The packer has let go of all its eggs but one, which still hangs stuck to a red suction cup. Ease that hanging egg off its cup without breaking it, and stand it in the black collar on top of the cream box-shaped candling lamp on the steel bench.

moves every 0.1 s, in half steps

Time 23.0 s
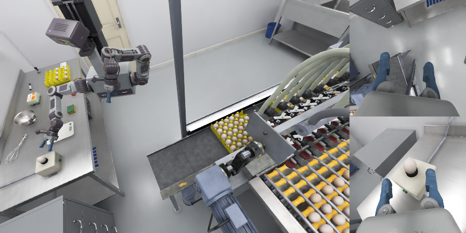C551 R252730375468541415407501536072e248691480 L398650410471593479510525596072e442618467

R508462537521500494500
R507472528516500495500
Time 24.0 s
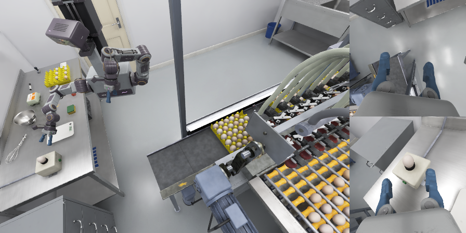C551 R253723382470554421407500536072e249692483 L398650410471593479510525596072e442618467

hold
hold
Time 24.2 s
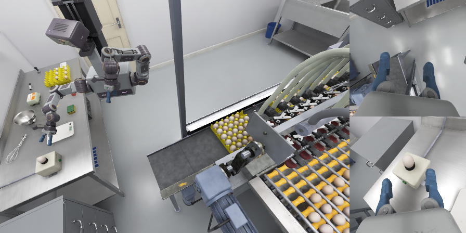C551 R253723382470554421407500536072e249692483 L398650410471593479510525596072e442618467

hold
hold
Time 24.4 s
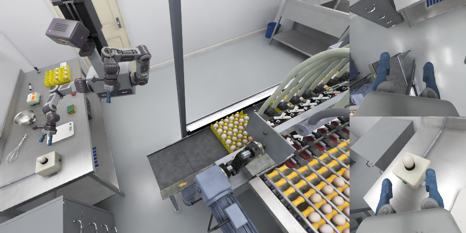C551 R253723382470554421407500536072e249692483 L398650410471593479510525596072e442618467

done
